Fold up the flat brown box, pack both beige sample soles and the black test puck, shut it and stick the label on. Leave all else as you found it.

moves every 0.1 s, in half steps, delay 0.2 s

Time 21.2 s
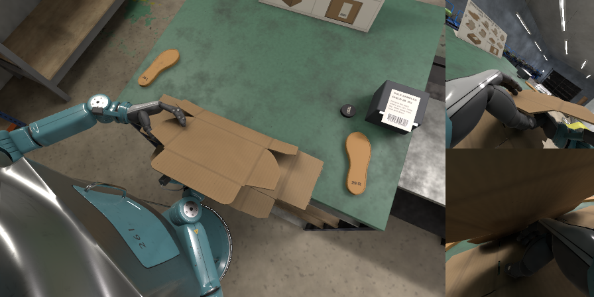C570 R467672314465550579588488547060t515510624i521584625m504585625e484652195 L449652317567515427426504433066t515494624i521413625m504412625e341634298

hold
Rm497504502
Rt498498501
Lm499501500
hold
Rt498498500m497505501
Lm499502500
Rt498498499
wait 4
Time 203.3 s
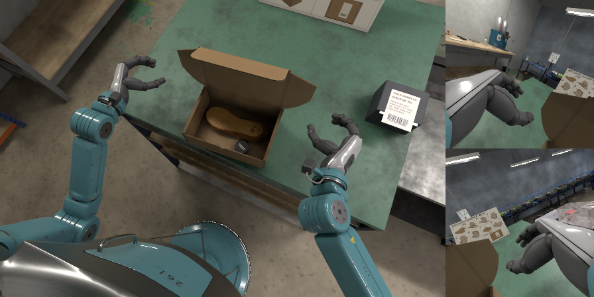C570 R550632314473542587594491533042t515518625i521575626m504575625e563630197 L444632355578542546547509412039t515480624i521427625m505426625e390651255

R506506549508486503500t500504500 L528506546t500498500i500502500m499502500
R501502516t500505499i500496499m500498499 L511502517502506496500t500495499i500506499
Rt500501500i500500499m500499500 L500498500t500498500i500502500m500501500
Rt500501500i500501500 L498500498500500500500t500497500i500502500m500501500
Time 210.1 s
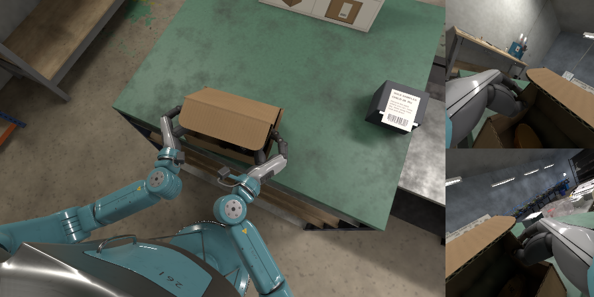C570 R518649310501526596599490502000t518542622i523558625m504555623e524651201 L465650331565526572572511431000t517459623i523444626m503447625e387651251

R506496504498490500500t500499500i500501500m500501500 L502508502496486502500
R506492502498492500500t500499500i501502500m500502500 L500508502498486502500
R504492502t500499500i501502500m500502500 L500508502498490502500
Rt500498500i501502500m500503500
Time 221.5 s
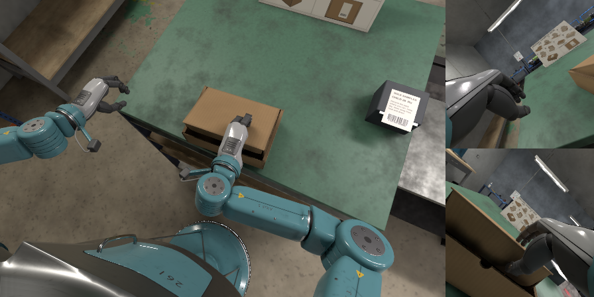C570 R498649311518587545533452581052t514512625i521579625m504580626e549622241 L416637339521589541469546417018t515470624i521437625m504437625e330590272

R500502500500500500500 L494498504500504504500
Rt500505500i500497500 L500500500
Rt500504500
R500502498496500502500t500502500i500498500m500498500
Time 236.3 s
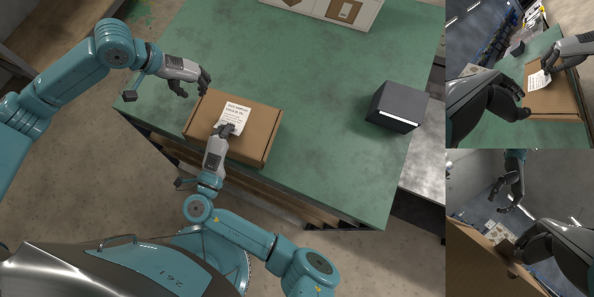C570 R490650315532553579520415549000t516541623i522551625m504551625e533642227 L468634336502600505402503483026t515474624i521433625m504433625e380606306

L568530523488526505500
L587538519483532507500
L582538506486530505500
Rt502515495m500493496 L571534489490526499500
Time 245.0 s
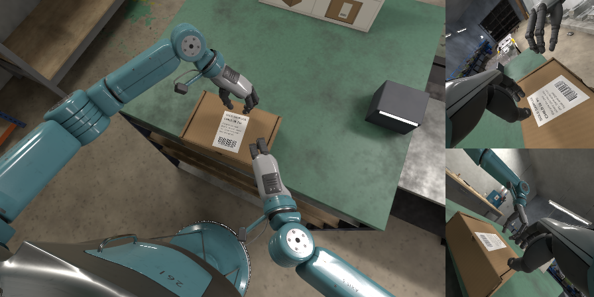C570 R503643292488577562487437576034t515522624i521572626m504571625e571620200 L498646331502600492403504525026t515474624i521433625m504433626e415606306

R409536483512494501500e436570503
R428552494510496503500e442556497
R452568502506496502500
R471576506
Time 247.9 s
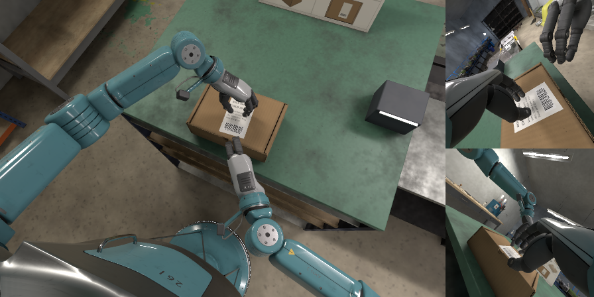C570 R499645296487574566486433573034t515522624i521572626m504572625e569622203 L496650329503600493402504521026t515474624i521433625m504433626e410610305

R595478493480510496500e548416474 L500500494
R597484496480510496500 L503478488
R596488497482510499500 L506480474
R598490500484510499500 L507500464
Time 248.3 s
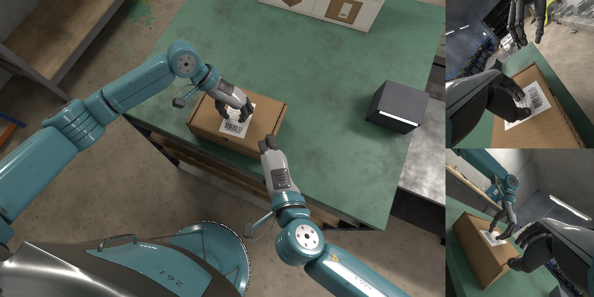C570 R519639294493584554492445583034t515522624i521572626m504572625e579605197 L495652327503600493402504521026t515474624i521433625m504433626e409612304

R600494502484510499500 L506520474
R592496503486508499500 L503524490
R558496503 L498502496e494496502
R522498500 L490476495
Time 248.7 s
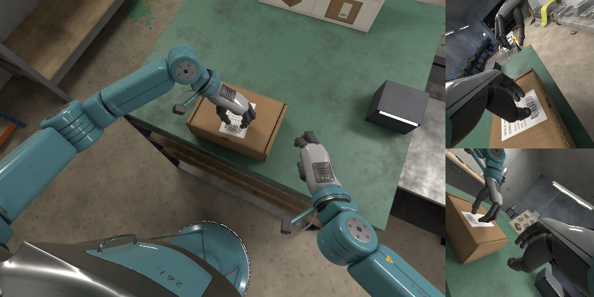C570 R540638293498590544497456590034t515522624i521572626m504572625e583593190 L496653322503600493402504521026t515474624i521433625m504433626e408614303

L479478486
L472500478
L479520484
L492530493
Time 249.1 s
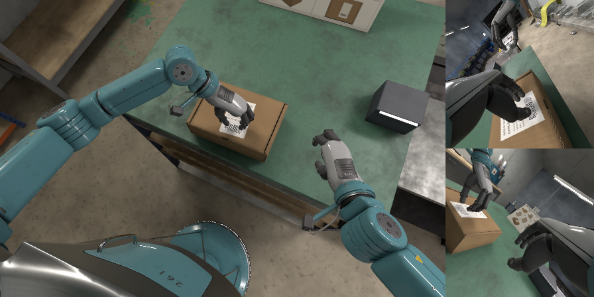C570 R545638293498590543498457590034t515522624i521572626m504572625e583592188 L493650320503600493402504521026t515474624i521433625m504433626e403614304

L500522498
L500508500
hold
hold
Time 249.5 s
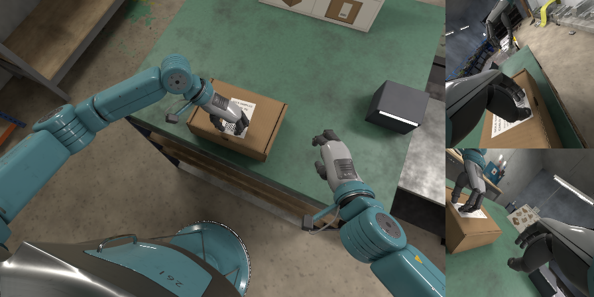C570 R544638293498590543498457590034t515522624i521572626m504572625e583592188 L491654318503600493402504521026t515474624i521433625m504433626e402615303

L500492500
L502482502
L519486516
L532500525
L527512518
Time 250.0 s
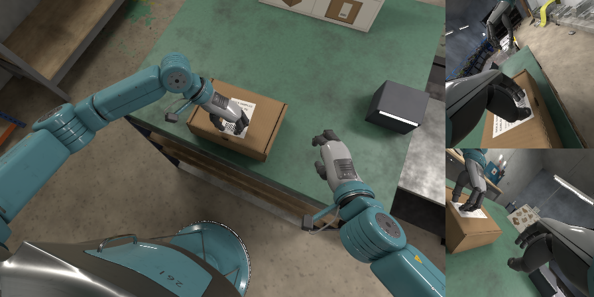C570 R544638293498591542498457590034t515522624i521572626m504572625e583592189 L492652319503600493402504521026t515474624i521433625m504433626e403614304

L511518507
L500514500
L498508500
hold
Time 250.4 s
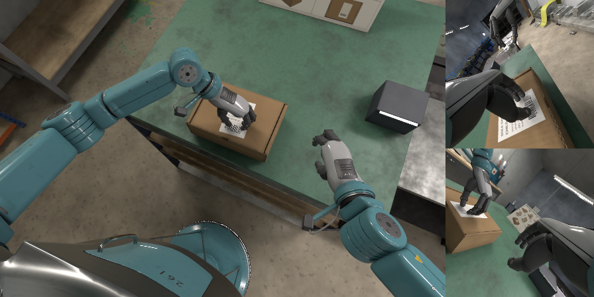C570 R544637293498590543498457590034t515522624i521572626m504572625e583592188 L496654322503600492402504521026t515473624i521433625m504433625e408614303

L500506502
L498494502m500499500
L498484504
L494486524
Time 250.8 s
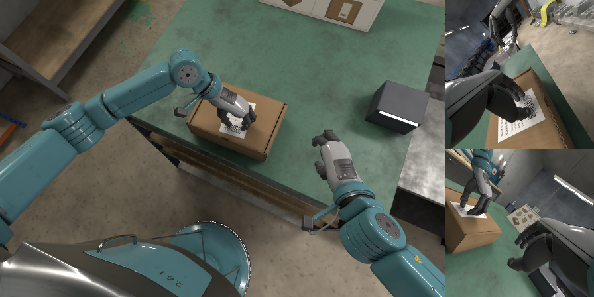C570 R544638293498590543498457590034t515522624i521572626m504572625e583592188 L496654322502600493402504521026t515473624i521433625m504433625e408613303

L491500539
L494512532
L497518514
L500514502
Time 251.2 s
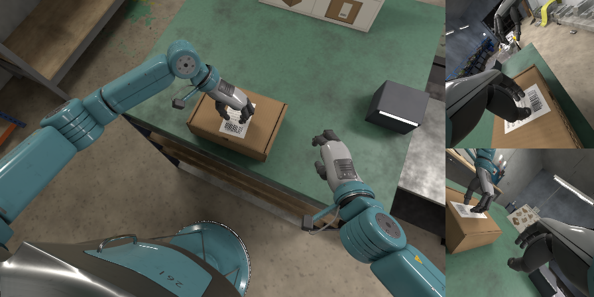C570 R544638293498590543498457590034t515522624i521572626m504572625e583592188 L495653328503600492402504521026t515474624i521433625m504432625e409612304

hold
hold
L500506500m500501500
L500496500t499500500
L502484502
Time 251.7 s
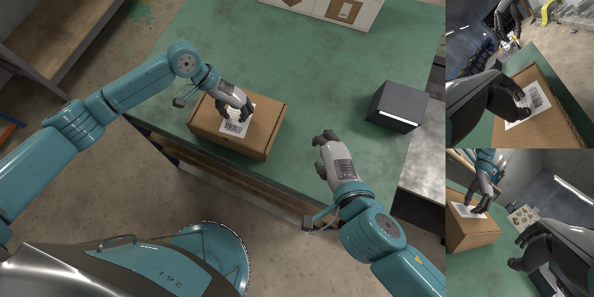C570 R544638293498590543498457590034t515522624i521572626m504572625e583592188 L495654328503600493402504521026t516474624i521433625m504432625e409612304

L519486516
L532500527
L526514522
L509518509
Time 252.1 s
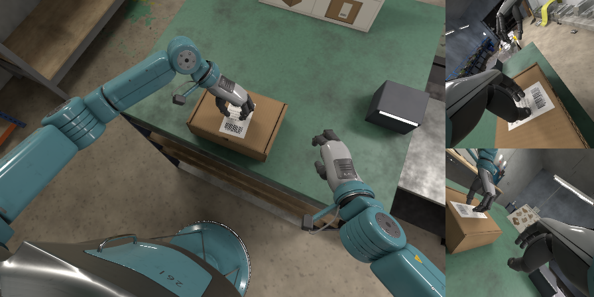C570 R544638293498590543498457590034t515522624i521572626m504572625e583592188 L497652330503600492402504521026t515474624i521433625m504433625e415609304

L500512502
L498510500m500499500
hold
Lt500501500
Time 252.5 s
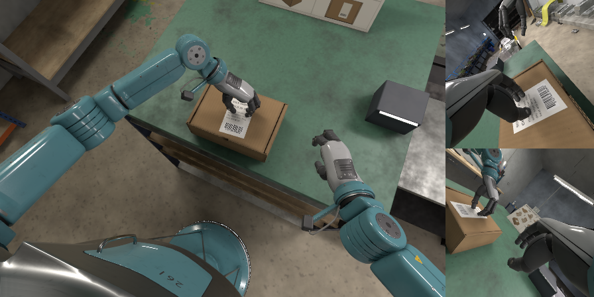C570 R544637293498590543498457590034t515522624i521572626m504572625e583592188 L499654332503600492402505521025t515473624i521433625m504433625e417609304

hold
hold
L498482500t500507501i500494500m500493500
L498456500500498500500t500510501i500493500m500490500
L494436502502490498500t500507500m500493500
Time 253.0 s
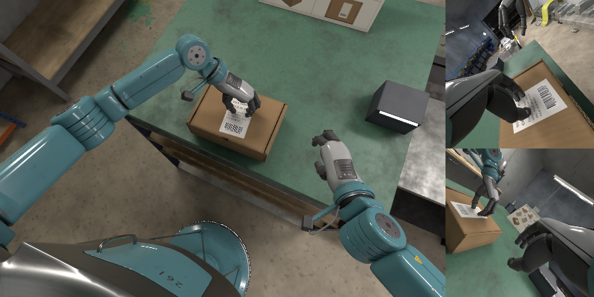C570 R544638293498591543498457590034t515522624i521572626m504572625e583592188 L499653332502600492402504521029t515475624i521432625m504431625e417608304

L484438501504480500500t500502500m500498500e455484517
L464442503506470500500m500501500
L443448506506466498500t500499500
L421456508506466498500
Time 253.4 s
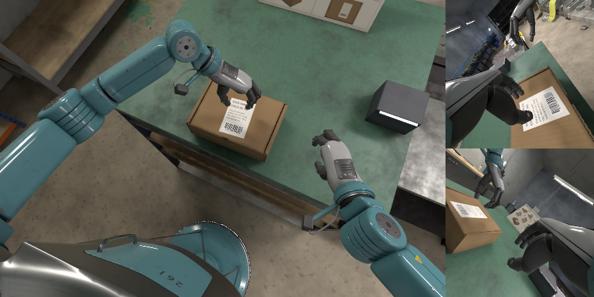C570 R545638293498590543498457590034t515522624i521572626m504572625e583592188 L496640333503600496400503508041t515481625i521426625m504425625e408605307

L407464511506468498500
L401472510506472500500
L399478510506476500500
L399484512504478500500
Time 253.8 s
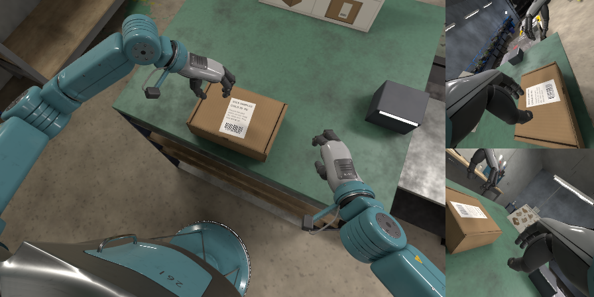C570 R544638293498590543498457590034t515522624i521572626m504572625e583592188 L477632335505600502401505485040t515481625i521426625m504425625e387605308

L397490512504478500500
L397494514504480500500
L405496513502482500500
L439500507
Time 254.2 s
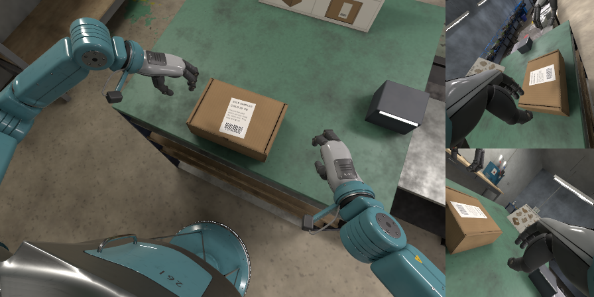C570 R544638293498590543498457590034t515522624i521572626m504572625e583592188 L453629338504600508406507468040t515481625i521426625m504425625e367604302

L478500502500496502500
hold
hold
hold
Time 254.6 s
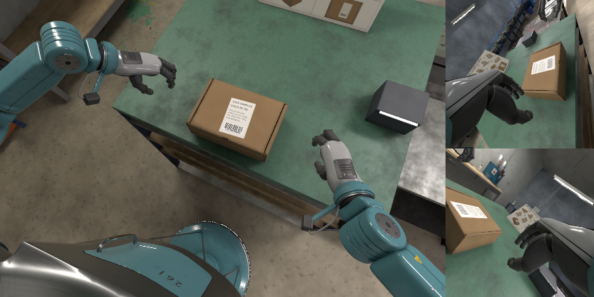C570 R545638293498590543498457590034t515522624i521572626m504572625e583592188 L448629339503600508407506464040t515481625i521426625m504425625e360603300

hold
hold
hold
hold
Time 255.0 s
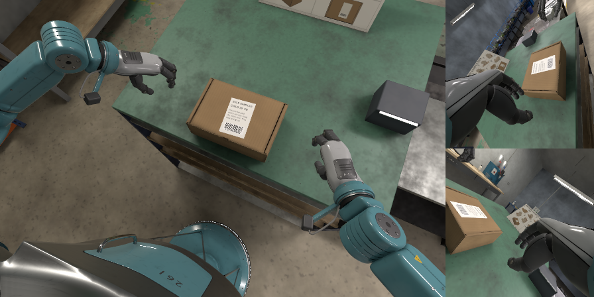C570 R544638293498590543498457590034t515522624i521572626m504572625e583592188 L448629339503600508407506464040t515481625i521426625m504425625e361603300

hold
hold
hold
hold
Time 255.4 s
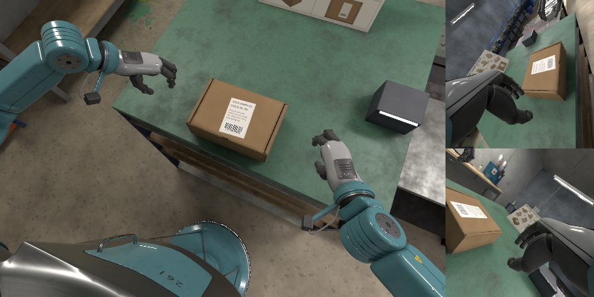C570 R544638293498590543498457590034t515522624i521572626m504572625e583592188 L448629339503600508407506464040t515481625i521426625m504425625e361603300

hold
hold
hold
hold
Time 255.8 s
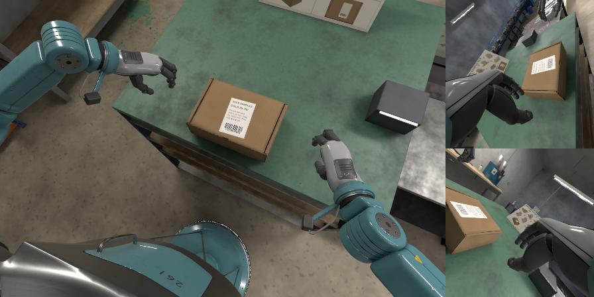C570 R544638293498590543498457590034t515522624i521572626m504572625e583592188 L448629339503600508407506464040t515481625i521426625m504425625e361603300

done
